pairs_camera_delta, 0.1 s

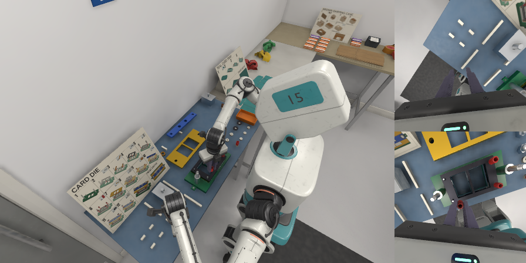R 74 189 1033, 0 65 76, 88 -36 31, 18. L -78 401 838, -2 66 75, -23 -73 64, 38. Base. Camera 1896, 2 -66 -75

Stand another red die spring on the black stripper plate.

R: position x=-16 y=+23 z=-2 rotation rx=-0.4 ry=-1.2 rz=+0.1 grip=-18 | L: position x=+0 y=+0 z=+0 rotation rx=+0.1 ry=+0.0 rz=+0.0 | base forward=+0 left=+0 turn_left=+0.0
